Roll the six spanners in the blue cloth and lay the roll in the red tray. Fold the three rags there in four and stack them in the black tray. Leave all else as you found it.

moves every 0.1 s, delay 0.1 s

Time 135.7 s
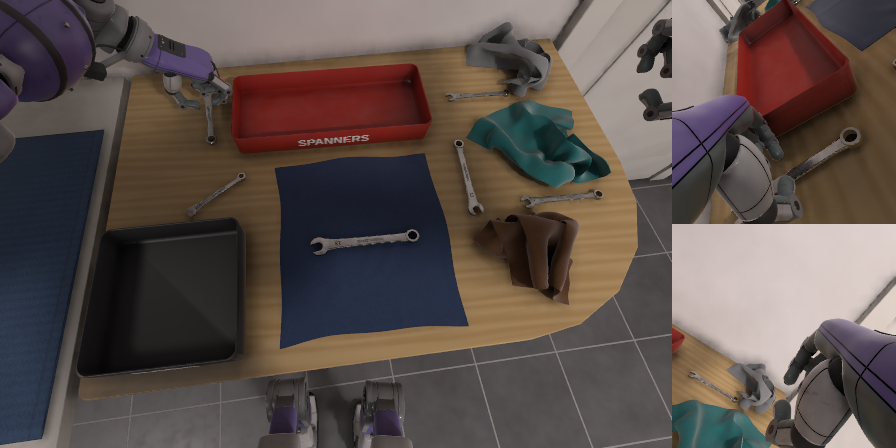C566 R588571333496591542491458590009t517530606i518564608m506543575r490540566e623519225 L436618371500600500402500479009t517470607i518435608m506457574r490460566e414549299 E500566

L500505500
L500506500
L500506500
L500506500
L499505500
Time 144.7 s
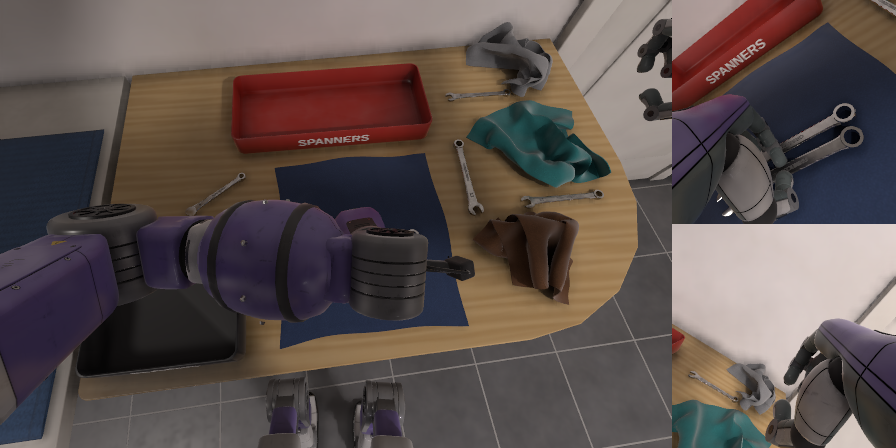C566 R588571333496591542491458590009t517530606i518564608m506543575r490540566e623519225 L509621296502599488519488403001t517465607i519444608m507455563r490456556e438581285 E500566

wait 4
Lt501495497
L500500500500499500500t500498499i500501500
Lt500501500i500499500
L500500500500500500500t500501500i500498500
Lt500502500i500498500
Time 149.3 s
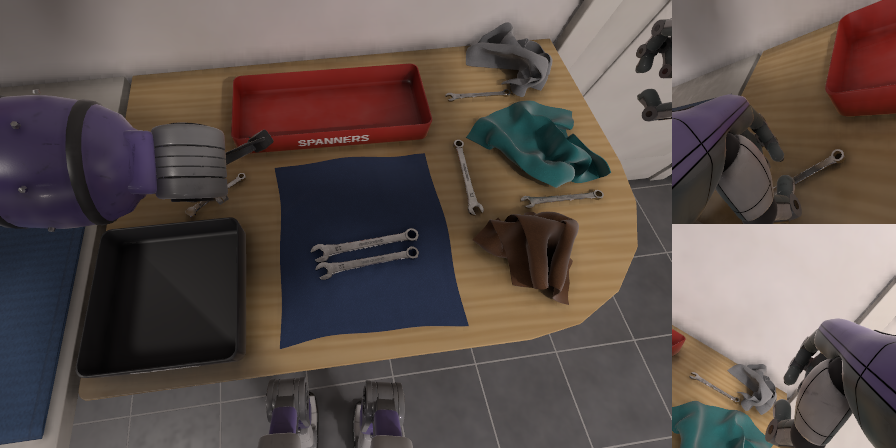C566 R587571333493591541493458591009t517530606i518564608m506543575r490540566e623519225 L446616325500600500568500427008t517470607i518437608m507457574r490459566e394546285 E500566

R490502497495504516500
R488501497494505520500
R485501497493507524500
R484500497492509528500
R483498497490510531500
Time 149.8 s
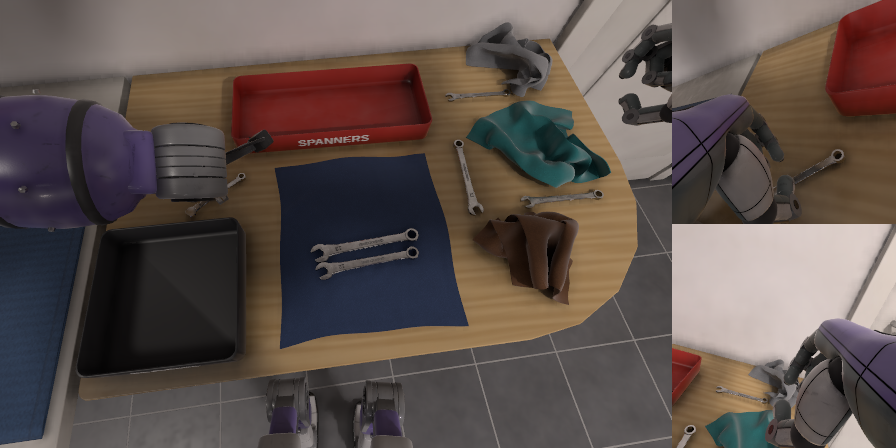C566 R580572331465587534516470594009t517530606i518564608m506543575r490540566e623519226 L446616325500600500568500427008t517470607i518437608m507457574r490459566e394546285 E500566

R483495498489511534500
R483493500488513537500
R484490501486515540500
R486488503485516542500
R489485505484518545500e500496504
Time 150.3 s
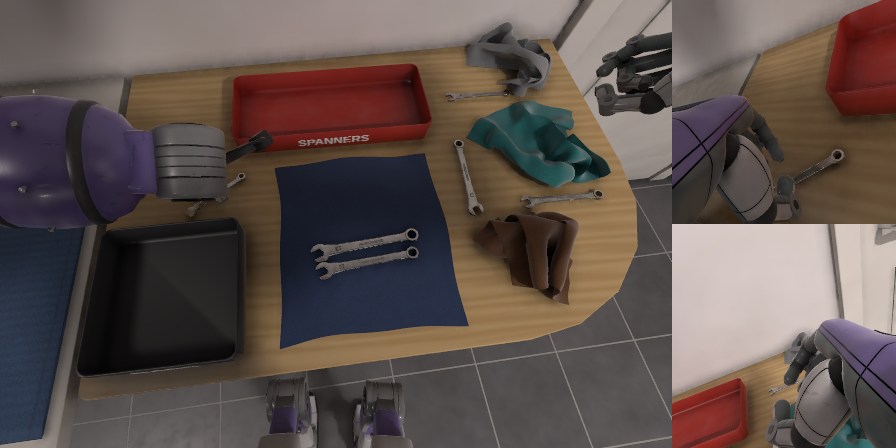C566 R570567331423556532545512588009t517530606i518564608m506543575r490540566e623519227 L446616325500600500568500427008t517470607i518437608m507457574r490459566e394546285 E500566

R493484508483520548500
R499485510482521548500
R504486512480523549500
R509487514479524551500
R514490515479526553500
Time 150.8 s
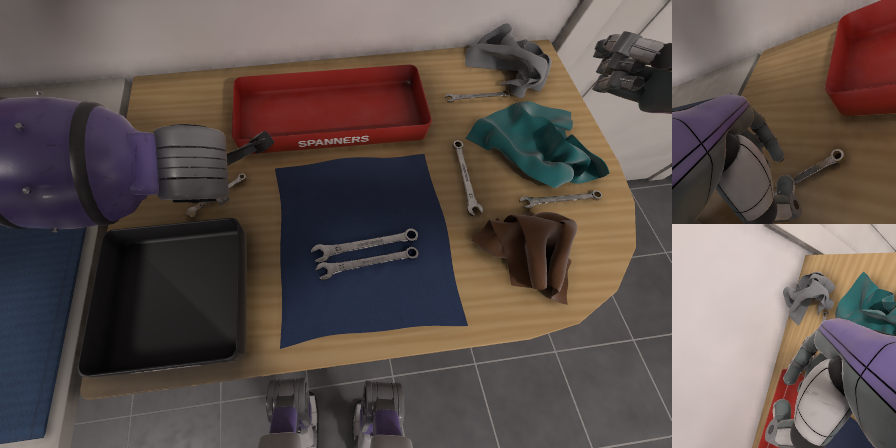C566 R569556338422488561527582551009t517530606i518564608m506543575r490540566e623519229 L446616325500600500568500427008t517470607i518437608m507457574r490459566e394546285 E500566

R520495515479526553500
R524501514478527553500
R527507512477528553500
R528513509477530554500
R528518506477531553500
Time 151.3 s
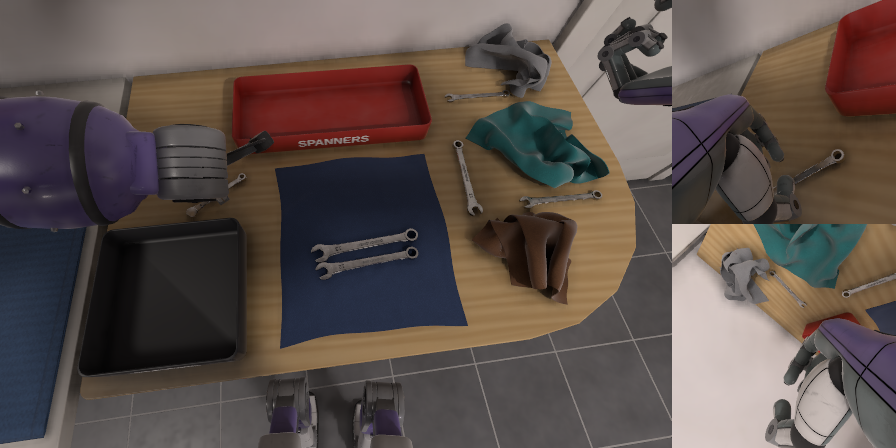C566 R584557346488473596454587519009t517530606i518564608m506543575r490540566e623518232 L446616325500600500568500427008t517470607i518437608m507457574r490459566e394546285 E500566

R527523503478531551500
R525527499479531550500
R521529494480530548500
R517532490480531547500
R513532488481531544500
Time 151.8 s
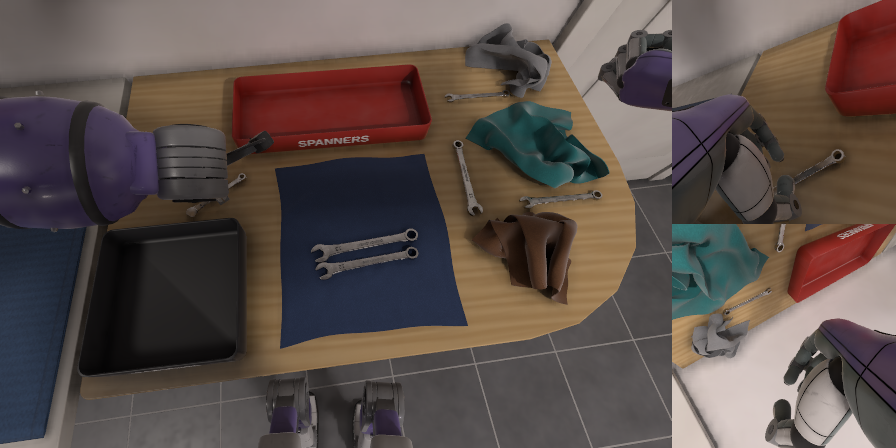C566 R598571345542521588413536533009t517530606i518564608m506543575r490540566e623519234 L446616325500600500568500427008t517470607i518437608m507457574r490459566e394546285 E500566

R509532486481531541500
R505530484482530538500
R501527483483529535500
R499524482484528533500
R496522482485526530500
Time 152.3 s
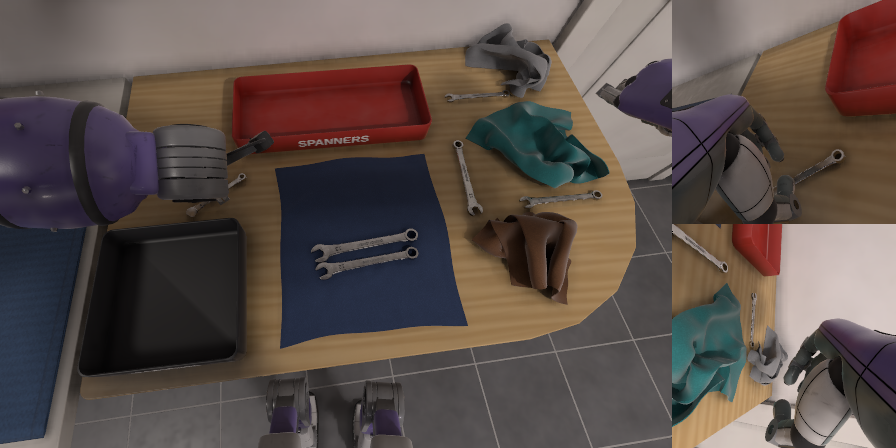C566 R601589335544578545433494574009t517530606i518564608m506543575r490540566e623520235 L446616325500600500568500427008t517470607i518437608m507457574r490459566e394546285 E500566

R495518484487524526500
R493516485487522523500
R493514486488520520500
R493511488490517517500
R494508490492514514500
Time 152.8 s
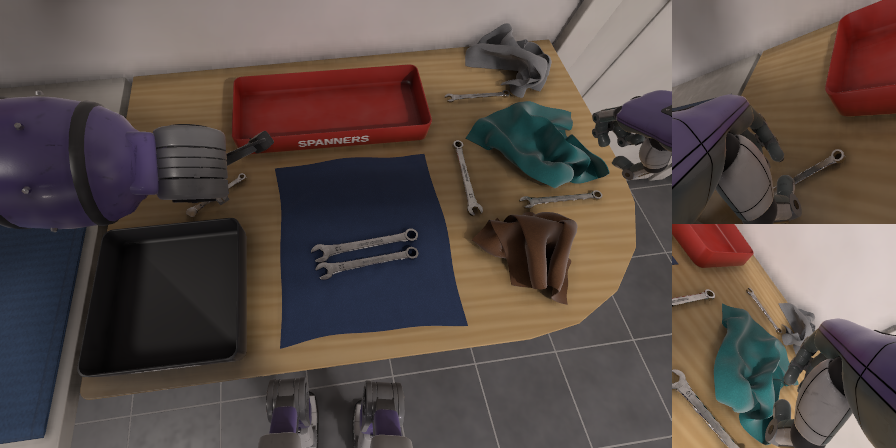C566 R596599325513599510475494597009t517530606i518564608m506543575r490540566e623520236 L446616325500600500568500427008t517470607i518437608m507457574r490459566e394546285 E500566

R495506492493511511500
R496504494494508508500
R497502496496506505500
R498501498498503503500
hold
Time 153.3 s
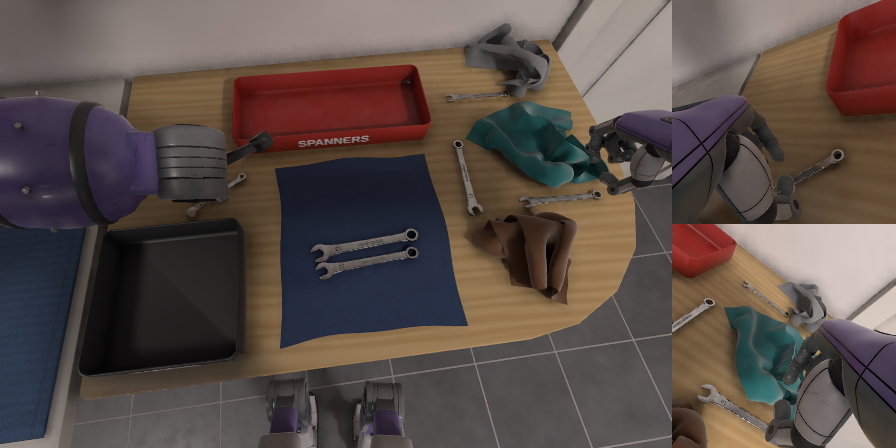C566 R594602322501600500490500599009t517530606i518564608m506543575r490540566e623521236 L446616325500600500568500427008t517470607i518437608m507457574r490459566e394546285 E500566

hold
hold
L500501500
L500503500
L500506500
L500506500
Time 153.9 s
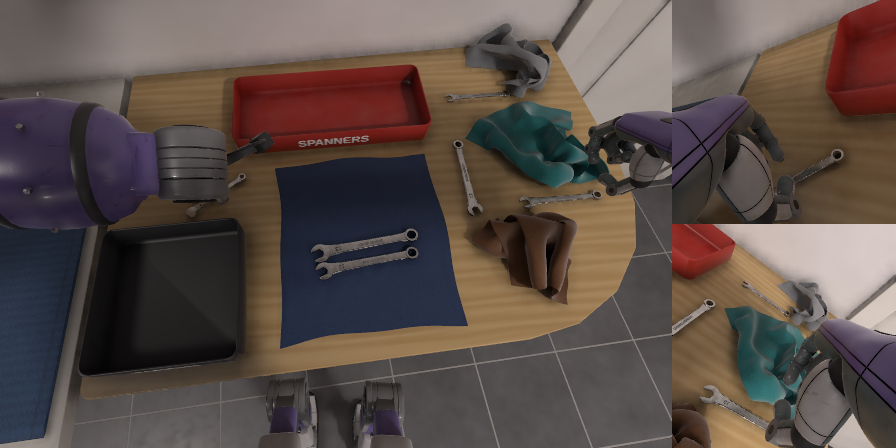C566 R594602322500600500490500599009t517530606i518564608m506543575r490540566e623521236 L446617325500600500568500427008t517470607i518437608m507457574r490459566e394547285 E500566

L500506500
L501506500
L501506499
L500506500
L500506500
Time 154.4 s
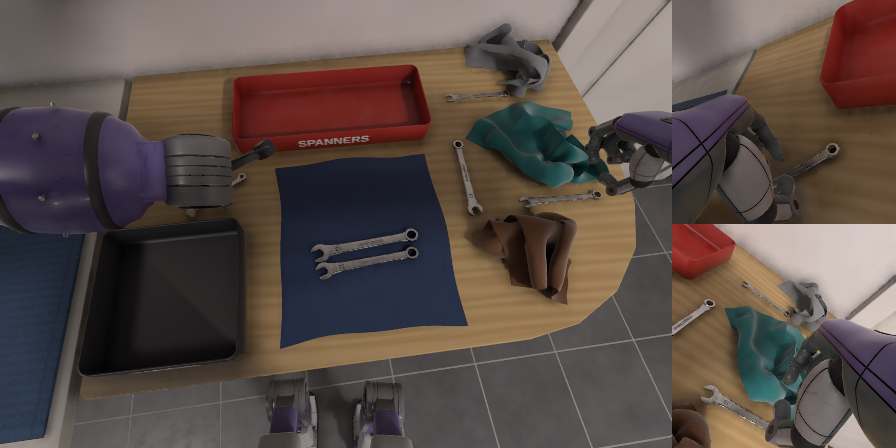C566 R594602322500600500490500599009t517530606i518564608m506543575r490540566e623521236 L446621325500600500568500427008t517470607i518437608m507457574r490459566e395548285 E500566

L500506500
L500505500
L500502500
hold
hold
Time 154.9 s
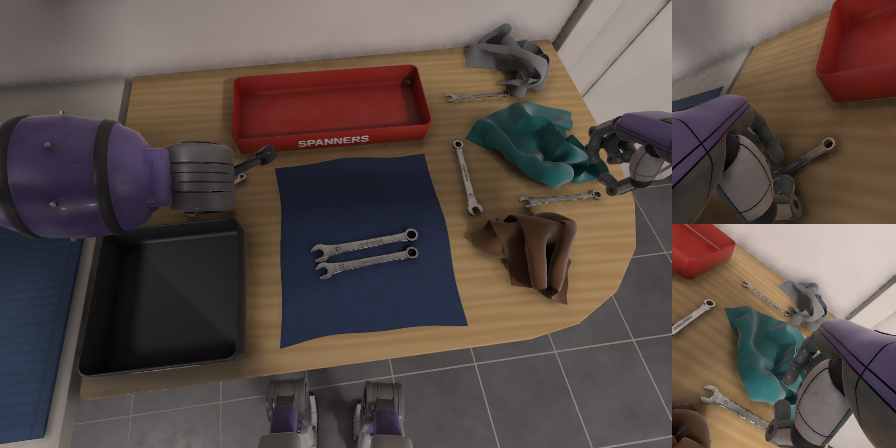C566 R594602322500600500490500599009t517530606i518564608m506543575r490540566e623521236 L446622325500600500568500427008t517470607i518437608m507457574r490459566e396549285 E500566

hold
L500501500
hold
L500501500
L500501500
L500502500
hold
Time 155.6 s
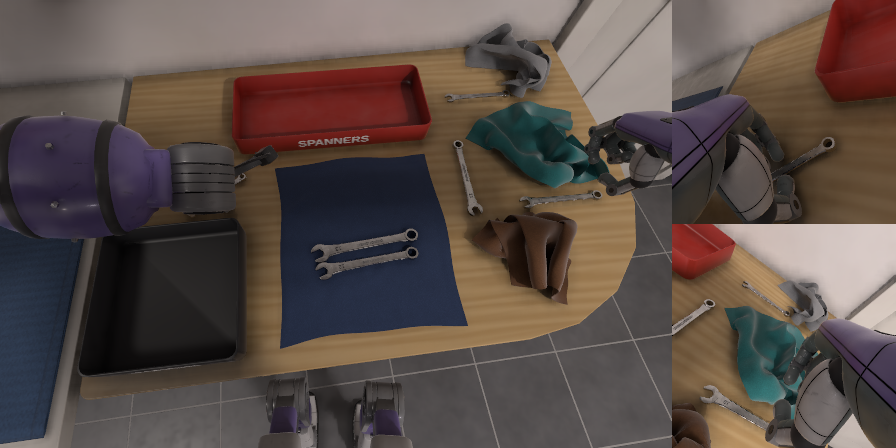C566 R594602322500600500490500599009t517530606i518564608m506543575r490540566e623521236 L446623325500600500568500427008t517470607i518437608m507457574r490459566e396550285 E500566

hold
Lt500497499i500503500
Lt500495499i500505500
L500501500
Li500505500
Li500505500
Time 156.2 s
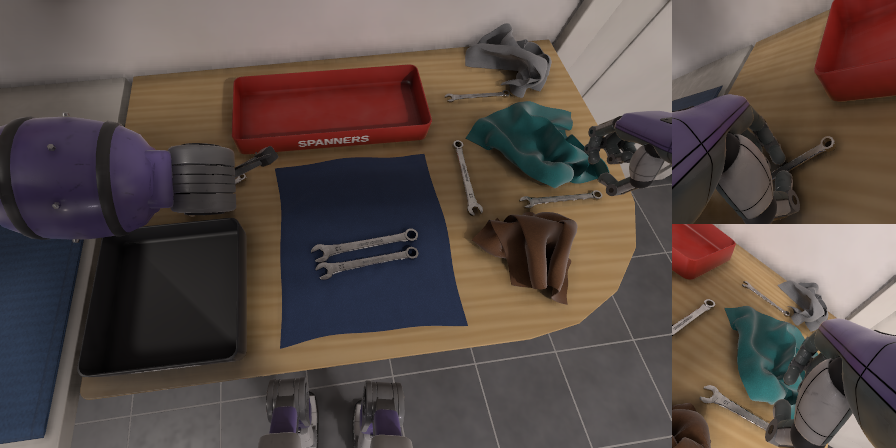C566 R594602322500600500490500599009t517530606i518564608m506543575r490540566e623521236 L446623325500600500568500427000t517465606i518443608m507457574r490459566e396550285 E500566

Lt500499500
Lt500498500i500505500
Lt500501500i500501500
Lt501499498i501503498m500499499r500500499
Lt501498498m500500497r500500497
Lt501495498i501504498m500500497
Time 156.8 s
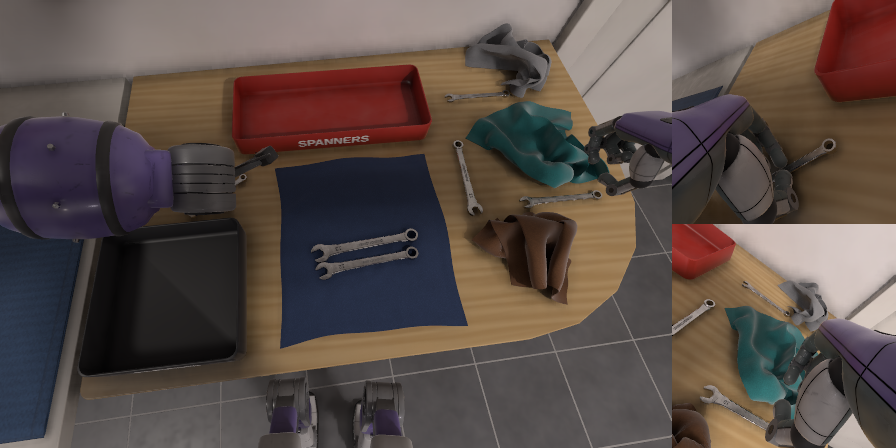C566 R594602322500600500490500599009t517530606i518564608m506543575r490540566e623521236 L446623325500600500568500427000t517465605i519445607m507456573r490459565e396550285 E500566

Lm500500497r500500497
Lm500500497r500500497
Lm500500497
Lm500500497r500499497
hold
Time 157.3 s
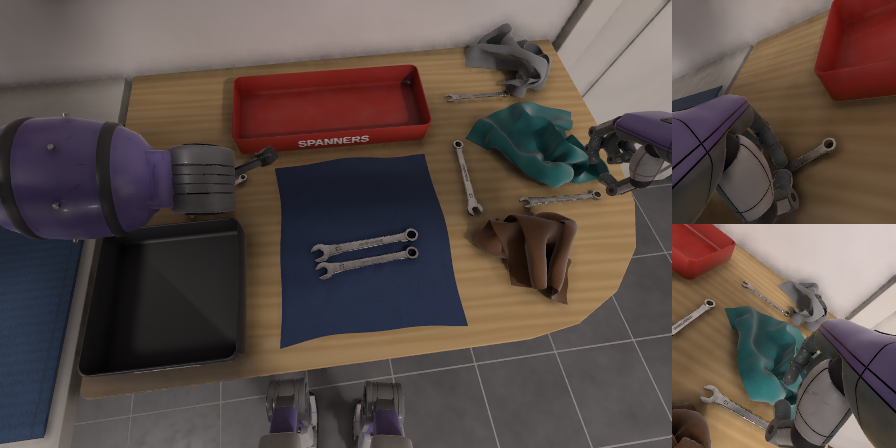C566 R594602322500600500490500599009t517530606i518564608m506543575r490540566e623521236 L446623325500600500568500427000t518464606i519445608m507457568r490459560e396550285 E500566

Li500505498m500500497r500499497
hold
hold
L500497500m500499498r500499499
L500493500
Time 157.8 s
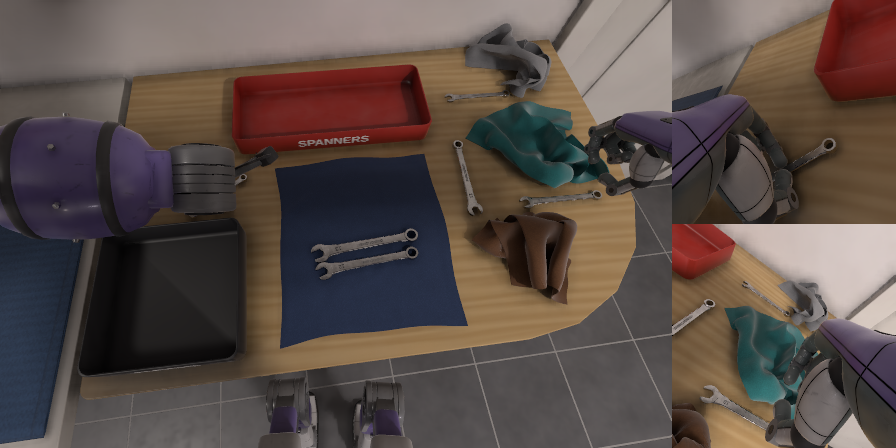C566 R594602322500600500490500599009t517530606i518564608m506543575r490540566e623521236 L446623325500600500568500427000t517465606i519445608m507456564r490458557e396550285 E500566

L499490500
L500491500
L500491500
L500491500
L500494500
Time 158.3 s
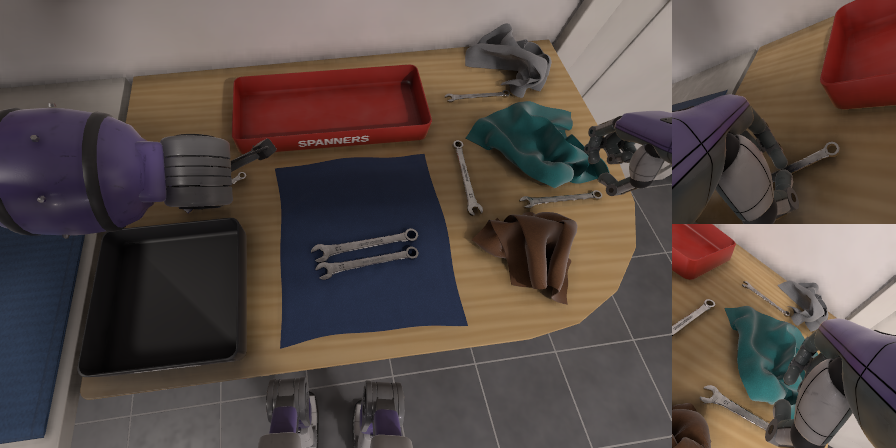C566 R594602322500600500490500599009t517530606i518564608m506543575r490540566e623521236 L446618324500600500568500427000t517465606i519446607m507456563r490457556e394548285 E500566

hold
hold
L505491500500501501500
L512483500500503501500
L522483498499505500500
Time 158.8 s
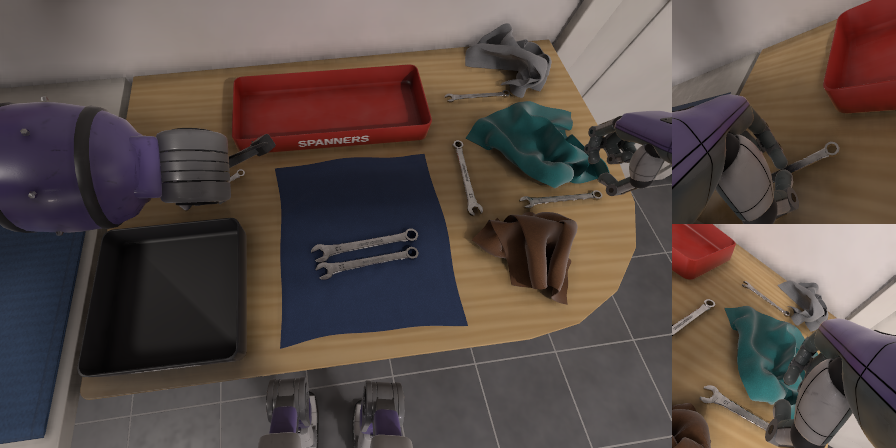C566 R594602322500600500490500599009t517530606i518564608m506543575r490540566e624521236 L448615325499600500568501426000t517465606i519446607m507456563r490457556e395547286 E500566

L531487494498507499500e515500515
L536491490498508498500e520501518
L540494487498509498500e524505518
L543496484498509498500e528509517
L544497482497509498500e531510517
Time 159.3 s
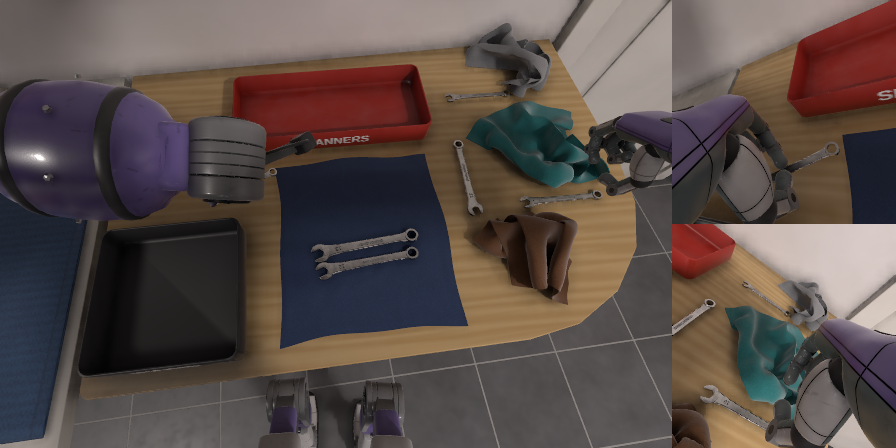C566 R594601322500600500490500599009t517530606i518564608m506543575r490540566e623520236 L468609319502600497555496417000t517465606i519446607m507456563r490457556e407549295 E500566

L542499482497509499500e532511515
L542500482498508499500e534509515
L542501482498508498500e539499518
L542503482498508499500e543488522
L542505482498508499500e546484521
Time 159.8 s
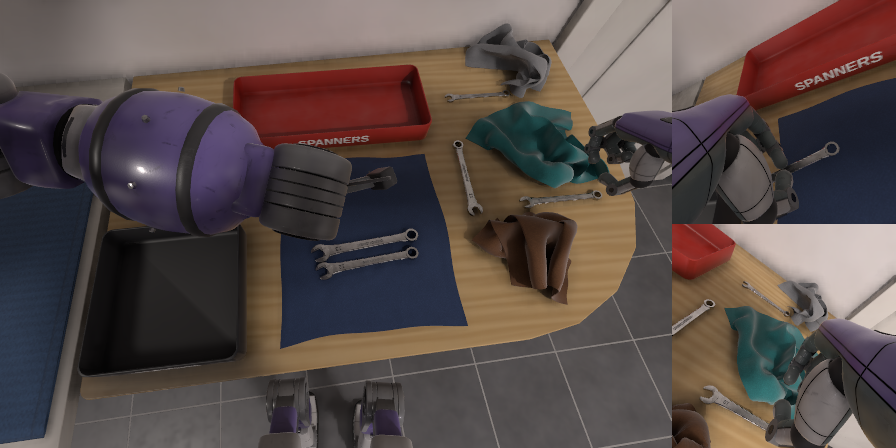C566 R594602322500600500490500599009t517530606i518564608m506543575r490540566e623521236 L488609310503600493543492410000t517465606i519446607m507456563r490457556e427550304 E500566

L541507482498507499500e544493513
L537508483497507499500e538504505
R500500500 L533510484498507499500e531509500
L525514487499506499500
L515515492
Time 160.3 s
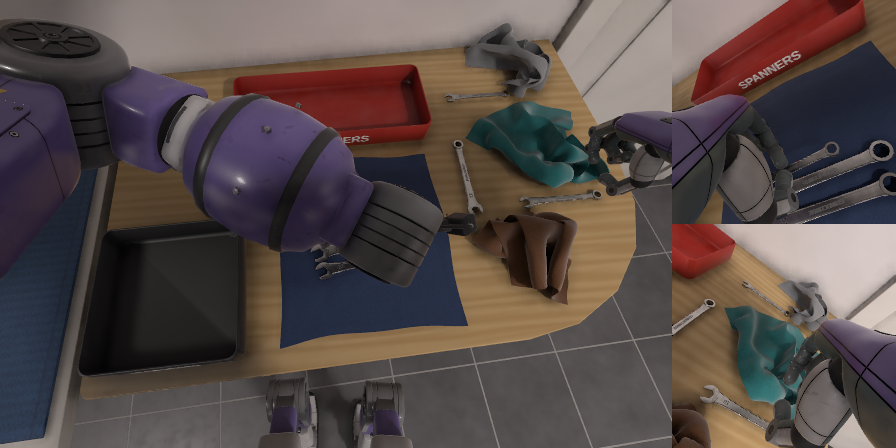C566 R594602322500600500490500599009t517530606i518564608m506543575r490540566e623521236 L509615300503599489530489405000t517465606i519446607m507456563r490457556e446551307 E500566

L507511496
L503504499500501499500
hold
hold
Li501502499m500499500
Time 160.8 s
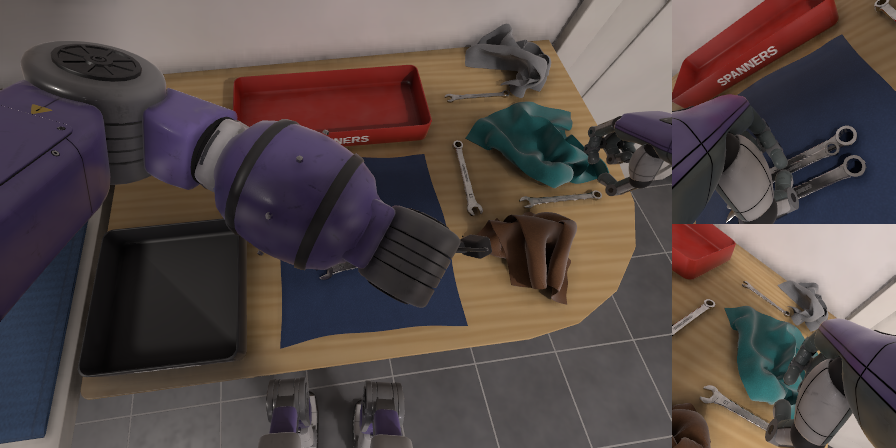C566 R594602322500600500490500599009t517530606i518564608m506543575r490540566e623521236 L511618299504599489528488405000t517465606i519446607m507456563r490457556e447553306 E500566

L499502500
L499504500
L500505500
L500505500t500494497i500504499
L500506500
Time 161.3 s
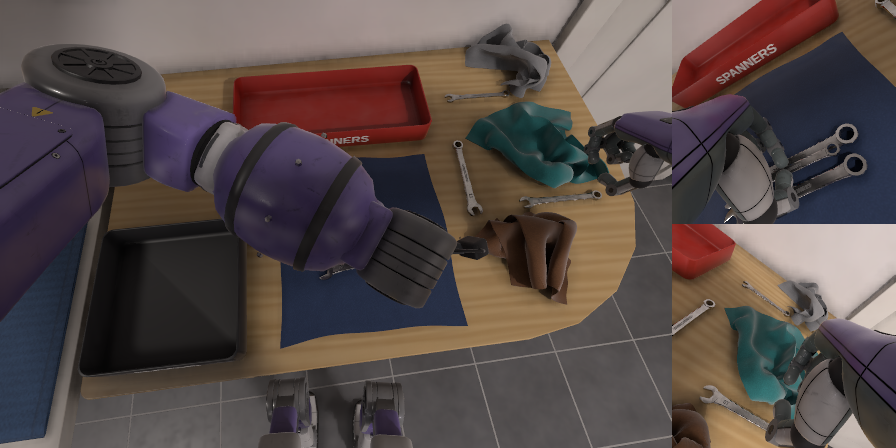C566 R594602322500600500490500599009t517530606i518564608m506543575r490540566e623521236 L511620299504599489529488405000t518464606i519446608m507455563r490457556e447554306 E500566

L500505500
L500503500
hold
hold
hold
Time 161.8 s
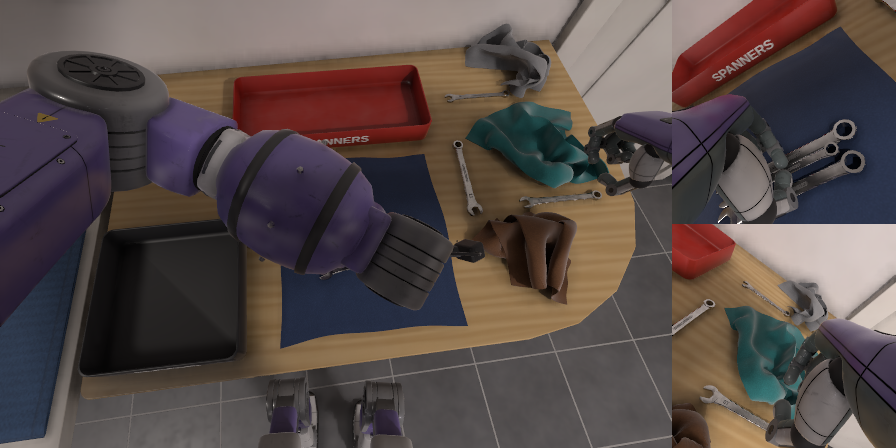C566 R594602322500600500490500599009t517530606i518564608m506543575r490540566e623521236 L510621299504599489528488405000t517464606i519446608m507455563r490457556e447555306 E500566

Lt500497499i500502499
Lt500499500i500501500
Lt500501500i500499500
Lt500502500i500498500
Lt500503500i500497500
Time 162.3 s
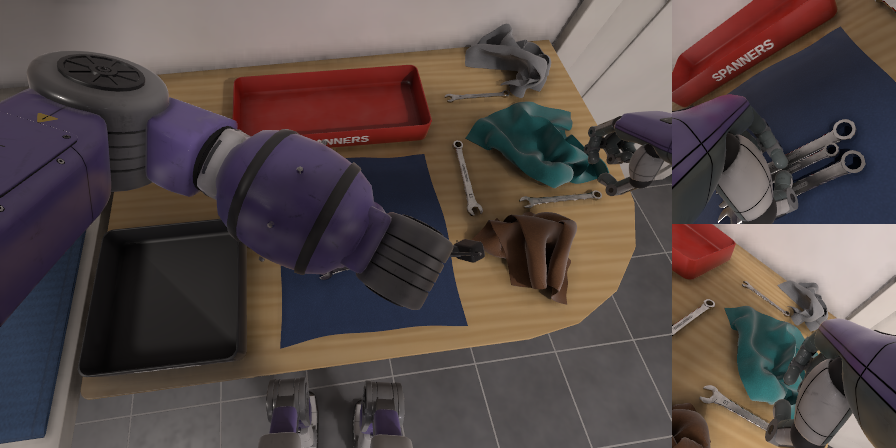C566 R594602322500600500490500599009t517530606i518564608m506543575r490540566e623521236 L510621299504599489529488405001t517466607i519445608m507455563r490457556e447555306 E500566

Lt500505500i499493500m500501503r500501502
Lt500502500m500501506r500501505
Lt501500500m500500506r500501505
Lm500500506r500501505
Lm500501505r500501505
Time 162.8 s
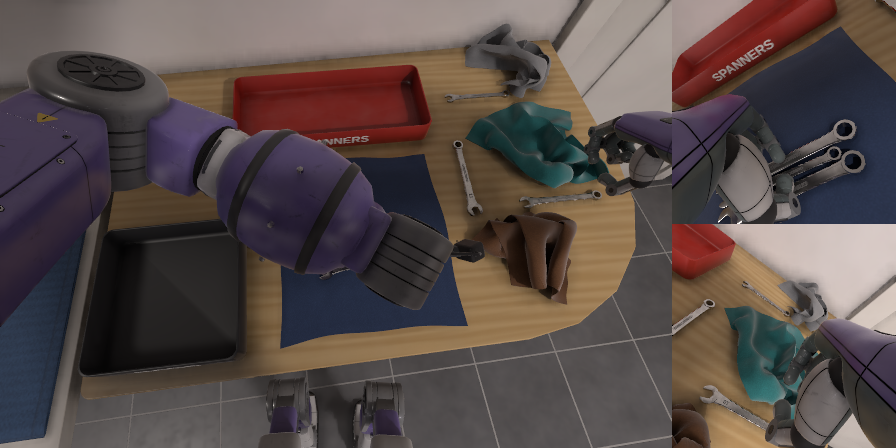C566 R594602322500600500490500599009t517530606i518564608m506543575r490540566e623521236 L510621299504599489529488405006t517468607i518438608m507456571r490459563e447555306 E500566

Lm499500502r500501504
Lm499500502
Li500500499m500500502
R500501500t500501500i500499500 L500495500
R501504500 L500486501499500501500
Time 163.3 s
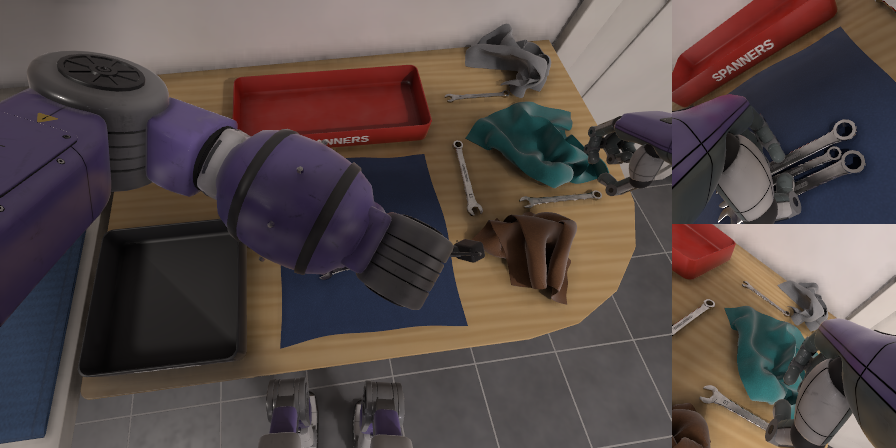C566 R594602322500600500490500599008t518530606i518564608m506543575r490540566e623521236 L510620299504599489529488405006t518468607i518438608m506456574r490460566e447555306 E500566

R501507499 L499478503e499487506
R501508499501500500500 L496476505501502501500e496483507
R500509500 L488477508502503500500e486482506
R500508500 L478482511502504500500e474482505
R500508500 L467485515502505501500e462480502
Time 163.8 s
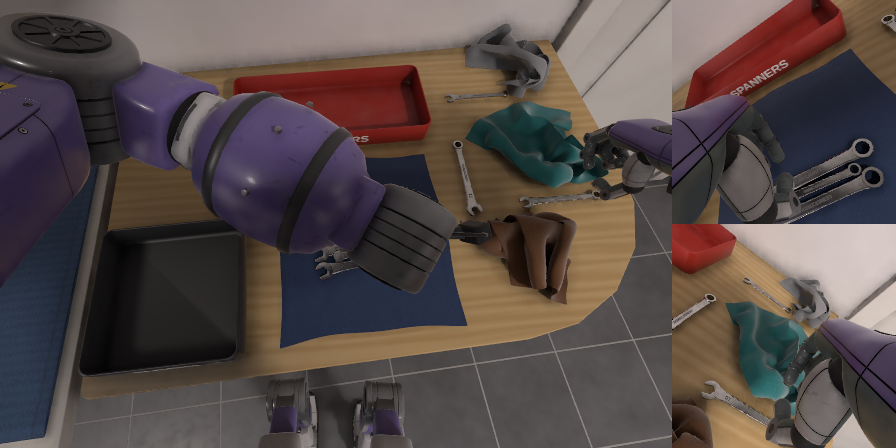C566 R594606322500600501490499599008t518530606i518563608m506543575r490540566e623522237 L504608303502600491524490403006t518468607i518438608m506456574r490460566e441546309 E500566

R500507500 L460488518502505501500e453479498
R500506500 L455489520502505501500e447476493
R500507500 L452491520501505501500e443476487
R500507500 L454492518502505500500e446479481
R500508500 L455494516502504500500e450481477
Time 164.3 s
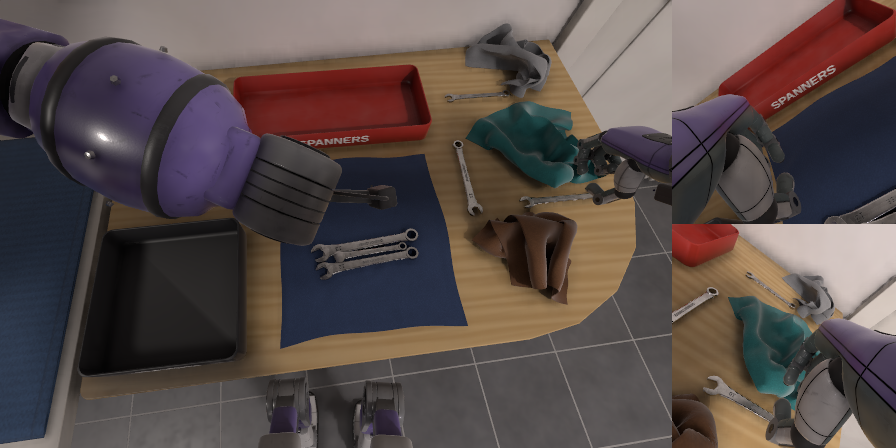C566 R594609322500600501490499599008t518530606i518563608m506543575r490540566e623524238 L482604313501600494516494401006t518468607i518438608m506456574r490460566e414535303 E500566

R500508500 L459495514502504500500
R500509500 L460495513502503501500
R500510500 L460496513502503501500
R500511500 L460496512502503500500
R500512500 L459497511502503500500e465488463
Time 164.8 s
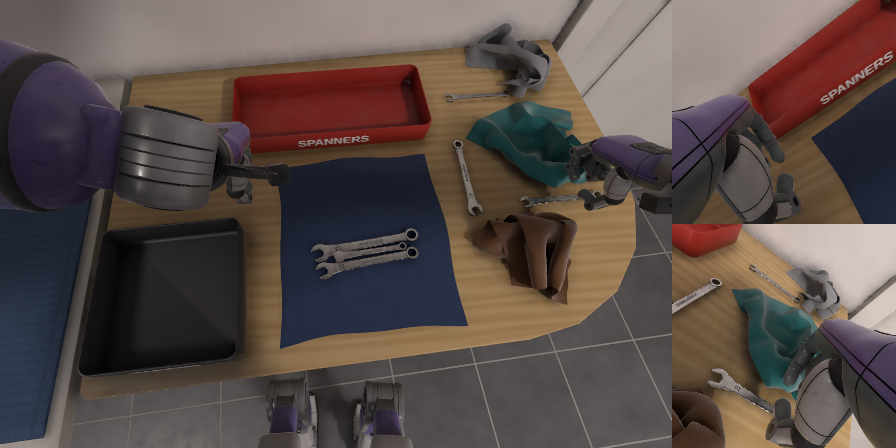C566 R594615322500600501490499599008t518530606i518563608m506543575r490540566e623526240 L459601320500600498509498400006t518468607i518438608m506456574r490460566e392528288 E500566

R500512500 L458498510502503500500
R500510500 L463498510502503500500
R501508501 L471499507
R501506501 L482500504
R500503500 L492500502
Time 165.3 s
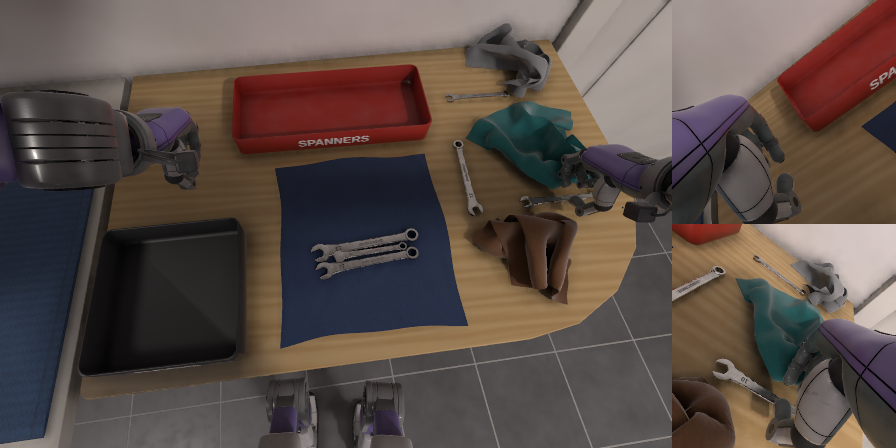C566 R594619322500600501490499599008t518530606i518563608m506543575r490540566e623529242 L444600324500600500506500400006t518468607i518438608m506456574r490460566e380525272 E500566

hold
hold
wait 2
R500501500
R501503500 L500500500500501500500
R501505499
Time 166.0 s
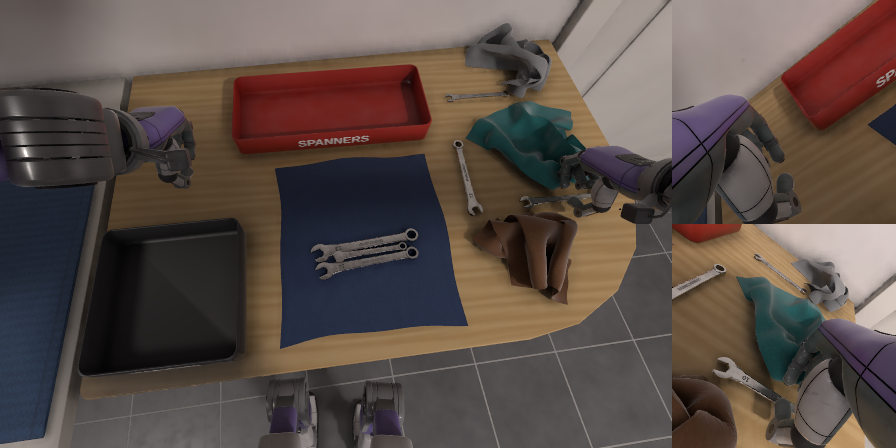C566 R594620322500600501490499599008t518530606i518563608m506543575r490540566e623529242 L444600324500600500505500400006t518468607i518438608m506456574r490460566e380525271 E500566

R501506499
R501506499499501499500
R500505500
R500503500500500500500
hold
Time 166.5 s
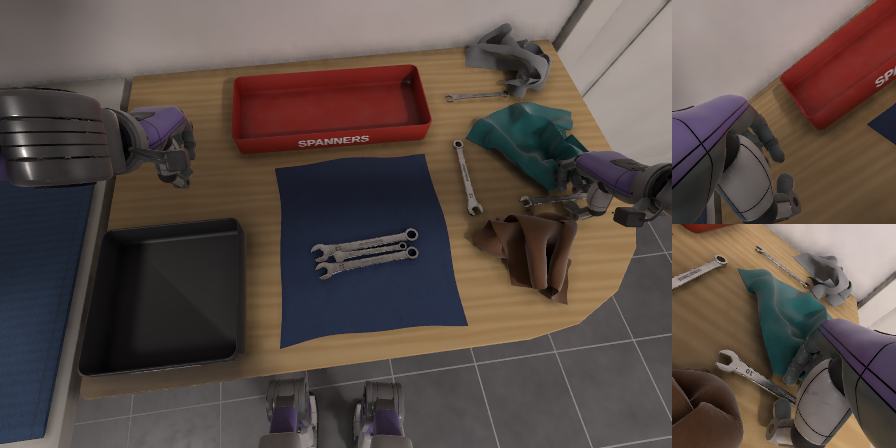C566 R595622322500600500490500600008t518530606i518563608m506543575r490540566e623530243 L444600324500600500505500400006t518468607i518438608m506456574r490460566e380525271 E500566

Ri499500500
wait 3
R500501500
R500502500
hold
hold
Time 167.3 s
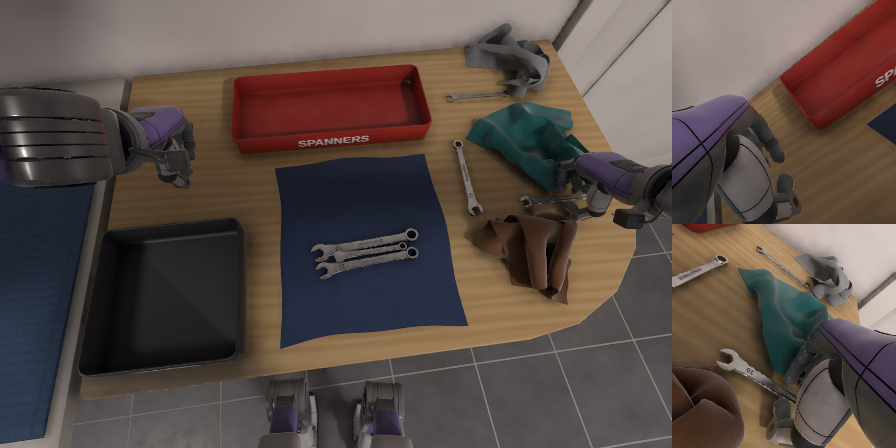C566 R595623322500600500490500600007t517531606i518563608m506543574r490540566e623530243 L444600324500600500505500400006t518468607i518438608m506456574r490460566e380525271 E500566

R500501500
hold
Ri500501499
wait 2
Rt500505500i500496501
hold
Ri500496500
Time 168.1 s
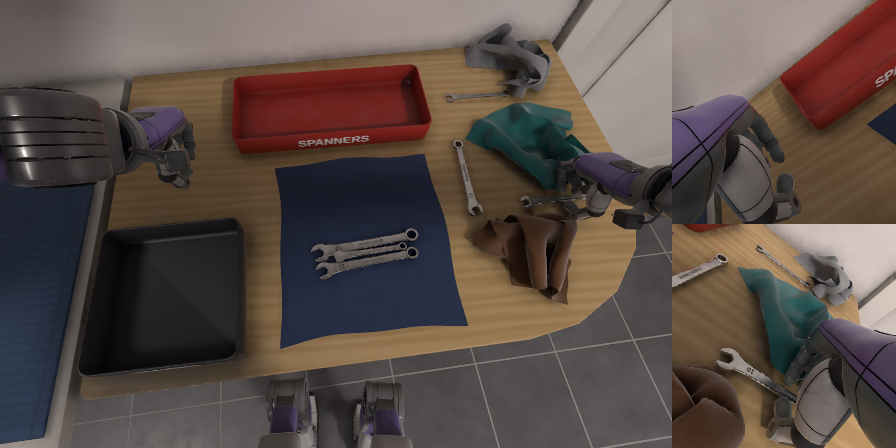C566 R595623322500600500490500600002t518535606i518561608m506543574r490540566e623530243 L444600324500600500505500400006t518468607i518438608m506456574r490460566e380525271 E500566

Ri501495500
Ri501495500
Rt500501500i501495500
Rt500498500i500499500
R500501500t500502498i500497498m500500499r500500499
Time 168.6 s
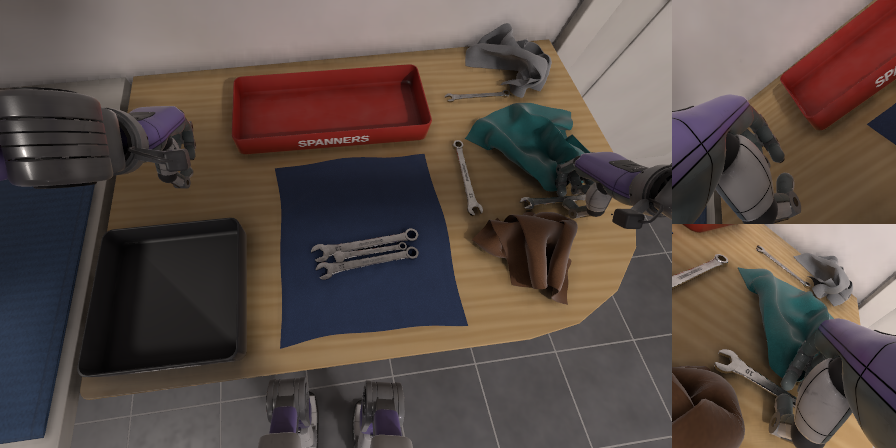C566 R595623322500600500490500600000t517535606i519556608m506543574r490540566e623530243 L444600324500600500505500400006t518468607i518438608m506456574r490460566e380525271 E500566

Rt501505497i501495497m500500497r500500497
R500501500
Rm500500497r500500497
R500502500m500500497r500500497
Rm500500497r500500497
R500501499m500500497r500500497
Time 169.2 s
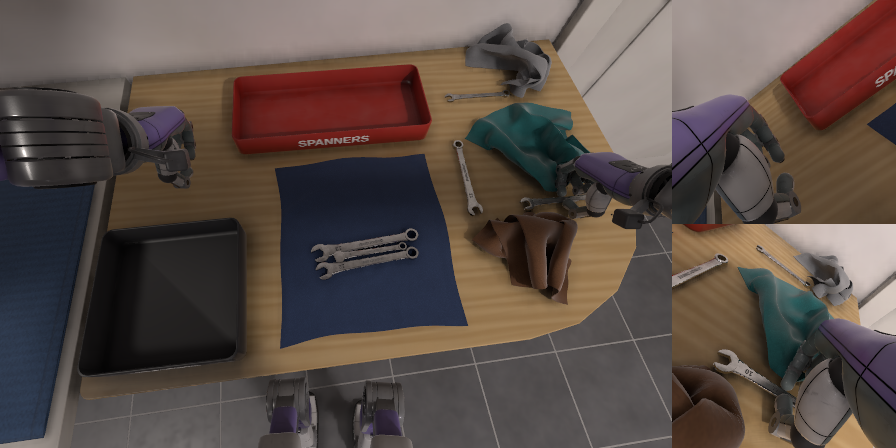C566 R595623322500600500490500600000t518535606i519556608m506543570r490540561e623530243 L444600324500600500505500400006t518468607i518438608m506456574r490460566e380525271 E500566

hold
Rm500500497r500501497
hold
Rm500500497
Rm500501498r500501499
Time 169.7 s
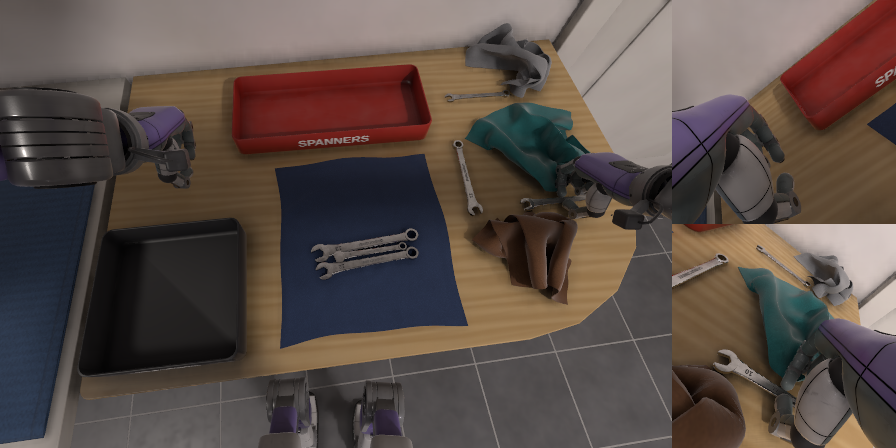C566 R595623322500600500490500600000t518535606i519556608m506543564r490541557e623530243 L444600324500600500505500400006t518468607i518438608m506456574r490460566e380525271 E500566

R500502500
hold
Rm500501499r499501499
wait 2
R500497500
R500494500
R500491501
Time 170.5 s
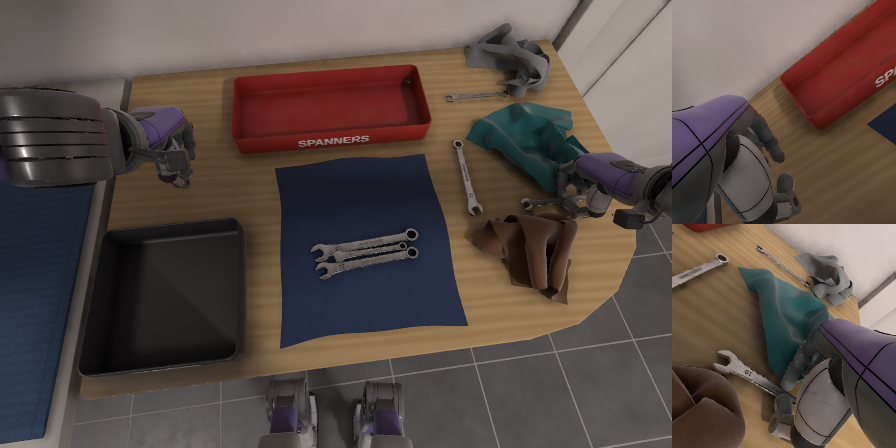C566 R595621322500600500490500600001t518535606i519556608m506545563r489543556e623530242 L444600324500600500505500400006t518468607i518438608m506456574r490460566e379525271 E500566

R500490500
R500490500
R500491500
R500494500
hold
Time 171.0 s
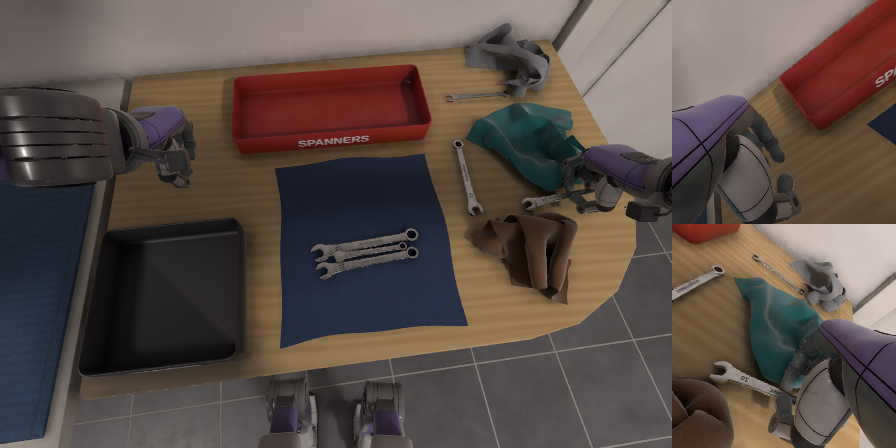C566 R595617322500600500490500600001t518535606i519556608m506545563r489543556e623527241 L444600324500600500505500400006t518468607i518438608m506456574r490460566e380525271 E500566

hold
hold
R498489501
R496479502
R492475503499500500500
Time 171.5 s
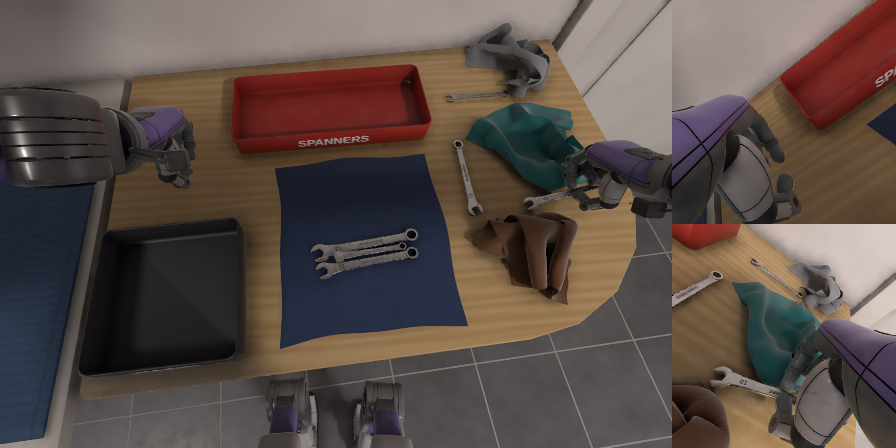C566 R594612322500600500490500600001t518535606i519556608m506545563r489543556e623525240 L444600324500600500505500400006t518468607i518438608m506456574r490460566e380525271 E500566

R484477504498499500500
R472483505497499500500
R461489504497500500500
R454494503497500500500
R451496502496500500500
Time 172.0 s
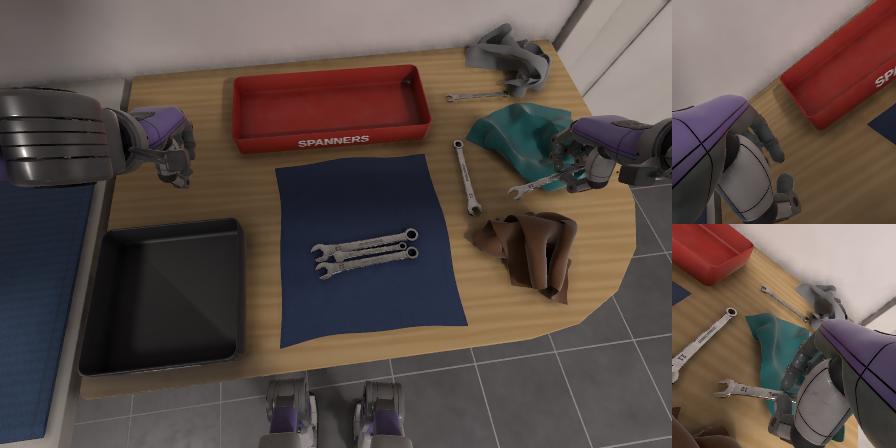C566 R578605324500600496490504599001t518535606i519556608m506545563r489543556e622529245 L444600324500600500505500400006t518468607i518438608m506456574r490460566e380525271 E500566

R453499499496500500500
R455501496496500499500
R457503492497501499500e489521526
R459505489497501500500
R460507485496500500500
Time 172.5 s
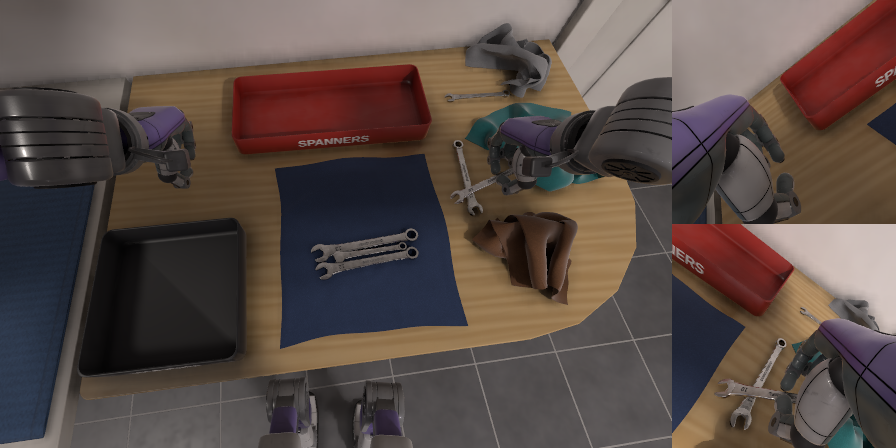C566 R555606321501599489491511599001t518535606i519556608m506545563r489543556e617541258 L444600324500600500505500400006t518468607i518438608m506456574r490460566e380525271 E500566

R460509482496500500500
R461509481496500500500
R460509481496501500500
R460508480497500499500
R460506479498500499500e473525522
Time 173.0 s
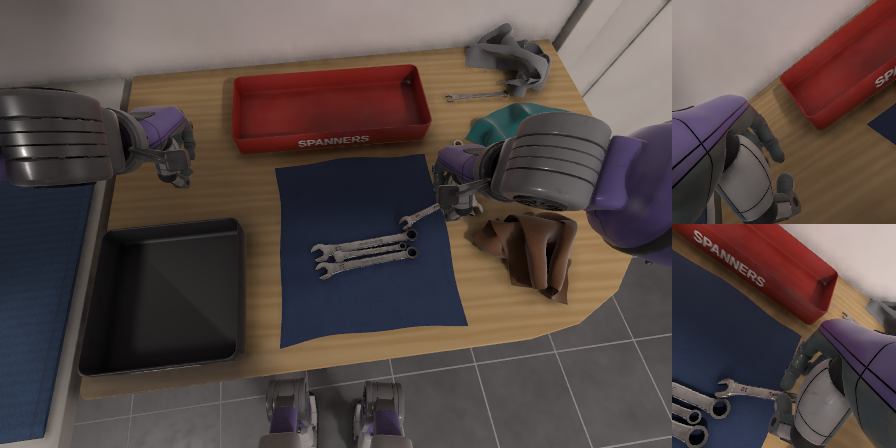C566 R532611310502598482492518598001t518535606i519556608m506545563r489543556e607555269 L444600324500600500505500400006t518468607i518438608m506456574r490460566e380525271 E500566

R460505477498500500500e471525520
R460505476498500500500e468526518
R463507476498500500500e468526514
R468509478498500500500e470523510
R477512483
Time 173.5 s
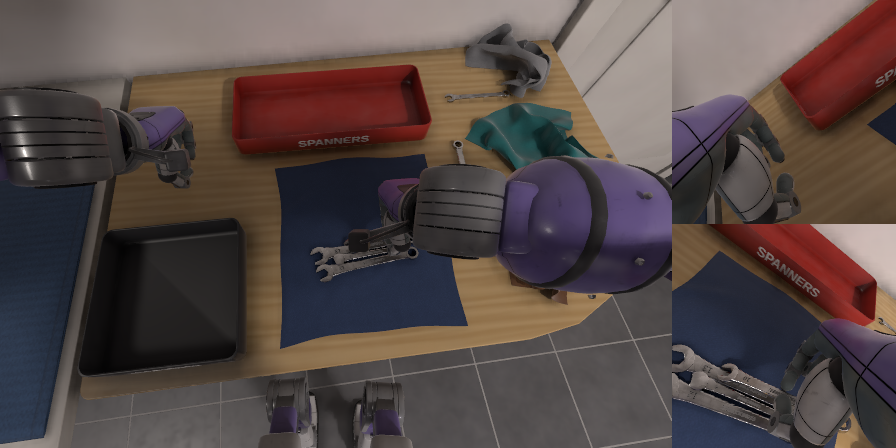C566 R514614299501598479492521598001t518535606i519556608m506545563r489543556e591568277 L444600324500600500505500400006t518468607i518438608m506456574r490460566e380525271 E500566

R488513490
R494509495
hold
hold
hold
